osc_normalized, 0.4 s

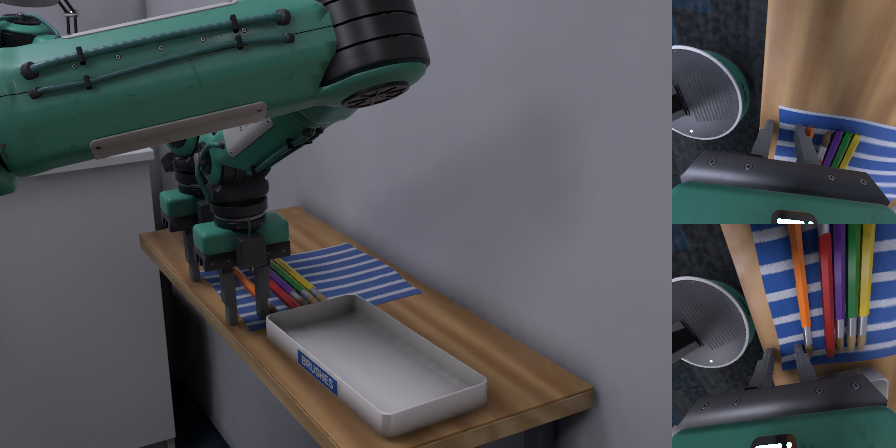R 508 -93 13, 1 0 -100, 97 -25 1, 30. L 547 65 13, 0 0 -100, 97 -24 0, 30. Base. Camera -39 -978 477, 59 74 -32, 78 -63 -3

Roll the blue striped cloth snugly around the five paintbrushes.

[0.012, -0.002, -0.008, 0.000, 0.000, 0.000, 0.57, 0.013, -0.009, 0.006, -0.003, 0.003, 0.000, 0.57, 0.000, 0.000, 0.000]
